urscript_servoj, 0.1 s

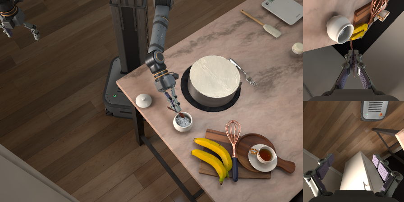R joints -23 128 122 110 -50 33, 403 -337 302, 0 0 -100, 0 100 0, 106. L joints -4 0 94 -49 -43 4, 568 333 135, 73 51 -46, -4 70 71, 2. Torso joints 909. Camera 1133 314 1245, -47 -7 -88, -14 99 -1
servoj([-0.4082, 2.2340, 2.1284, 1.9270, -0.8813, 0.5711]) # right
rq_move(0) # right
servoj([-0.0744, 0.0001, 1.6363, -0.8525, -0.7490, 0.0770]) # left
rq_move(251) # left
set_torso([0.909])

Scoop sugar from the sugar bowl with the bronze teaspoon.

servoj([-0.4087, 2.2370, 2.1287, 1.9292, -0.8794, 0.5712]) # right
servoj([-0.0785, 0.0446, 1.6252, -0.7595, -0.7337, 0.1042]) # left
rq_move(249) # left
